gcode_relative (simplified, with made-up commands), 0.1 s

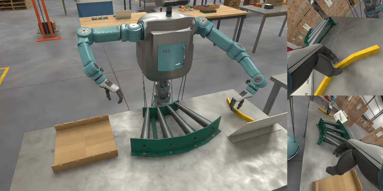R 327 -446 160, -4 4 -100, 63 78 0, 50, tips 15 14 124, 21 79 125, 4 80 125. L 492 314 25, 0 0 -100, 2 100 0, 26, tips 15 -27 124, 21 -67 125, 4 -67 125. Base. Camera 1284 -553 837, -79 24 -57, 30 95 -2

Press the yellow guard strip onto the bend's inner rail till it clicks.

T1 G91 G1 X0.0 Y0.0 Z0.0 A0.0 B0.0 C0.0 S49.8
T2 G91 G1 X0.1 Y0.1 Z-3.6 A0.0 B0.0 C0.0 S19.5
T2 M100 (thumb) -0.1 -2.6 0.0
T2 M100 (index) 0.0 4.5 0.0
T2 M100 (middle) 0.0 3.9 0.0
